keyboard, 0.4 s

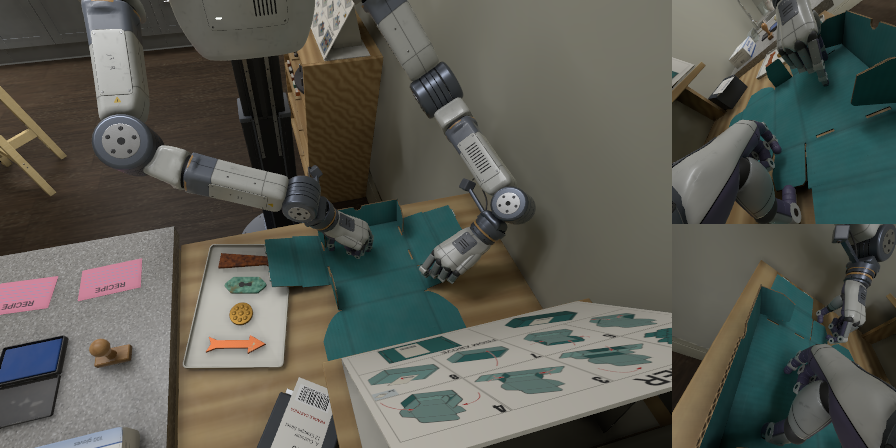R 47 730 461, 0 100 0, 100 0 -3, 49, tips 15 2 124, 15 89 125, 6 44 74, -10 40 66, -22 39 60. L 250 729 398, -7 100 -4, 87 8 48, 28, tips 15 -16 108, 16 -75 108, 6 -43 74, -10 -40 66, -22 -39 59. Base. Camera 747, 1 81 59, 100 -2 0

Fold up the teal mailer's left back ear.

R> z4 index 0 1 0 L> a30 r25 s8 x4 thumb 2 -2 0
